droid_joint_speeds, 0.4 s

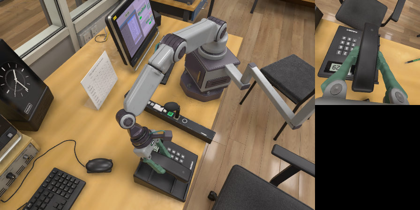R joints -32 71 56 -142 -68 -124, 377 379 127, -42 41 -81, 69 73 2, 39. Camera 520 633 799, -25 -57 -78, -94 35 4

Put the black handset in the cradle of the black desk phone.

[-0.11, 0.37, -0.61, -0.10, -0.12, 0.25, 0.75]
